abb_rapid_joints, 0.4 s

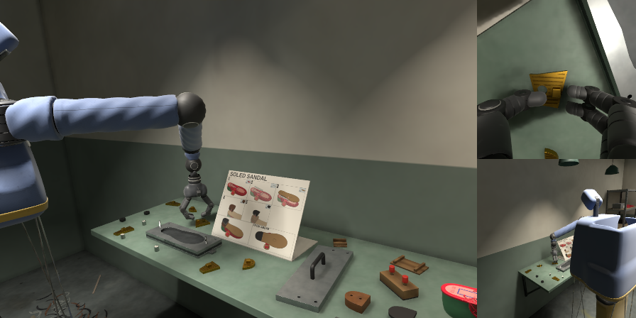R joints 90 28 -115 92 -66 1 -2, 780 -137 34, -3 1 -100, -91 41 3, 32, tips 0 -28 159, 15 26 160, -15 26 160. Torso joints 798. Base. Camera -33 -1476 620, 62 76 -20, 76 -64 -8
MoveAbsJ [90.5,28.1,-114.6,92.3,-65.7,0.9,-1.6], vmax, fine, tool0;
g_MoveTo 31.7;
Set_thumb [0.0,-27.9,158.6];
Set_index [15.2,26.3,160.0];
Set_middle [-15.2,26.3,160.0];
Set_torso [798.0];
Set_base [0.0,0.0,0.0];

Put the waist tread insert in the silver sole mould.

MoveAbsJ [88.6,27.7,-115.0,90.7,-64.5,-0.2,-2.6], vmax, fine, tool0;
g_MoveTo 31.8;
Set_thumb [0.0,-28.4,159.0];
Set_index [15.2,25.9,160.0];
Set_middle [-15.2,25.9,160.0];
